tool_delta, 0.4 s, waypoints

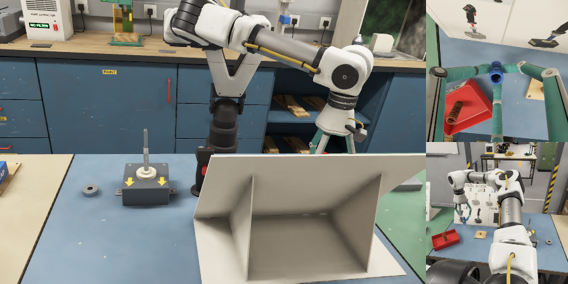R 302 452 667, 0 100 -1, -97 0 24, 15, tips 0 -16 198, 12 7 198, -11 7 198. Base. Camera 526, 4 48 88, 100 -8 0

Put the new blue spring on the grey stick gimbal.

R532632423500500500485t500514496i483489493m518489493 B500500500
